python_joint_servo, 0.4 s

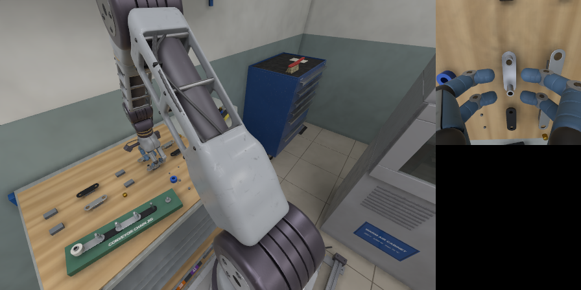R joints 10 42 103 0 34 -8, 812 -94 52, 1 0 -100, 100 -2 1, 34, tips 18 -25 131, 18 25 130, -18 25 130, -18 -25 131. Torso joints 464. Base. Camera 242 127 604, 51 -57 -65, -74 -67 0
arm.servo_j([0.166, 0.739, 1.794, -0.003, 0.602, -0.146])
arm.gripper.move(0.034)
arm.move_thumb(0.018, -0.025, 0.131)
arm.move_index(0.018, 0.025, 0.130)
arm.move_middle(-0.018, 0.025, 0.130)
arm.move_ring(-0.018, -0.025, 0.131)
torso.move(0.464)
base.move(0.000, 0.000, 0.000)

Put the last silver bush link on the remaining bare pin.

arm.servo_j([0.166, 0.743, 1.795, -0.003, 0.597, -0.146])
arm.gripper.move(0.033)
arm.move_middle(-0.018, 0.024, 0.131)
arm.move_ring(-0.018, -0.024, 0.131)
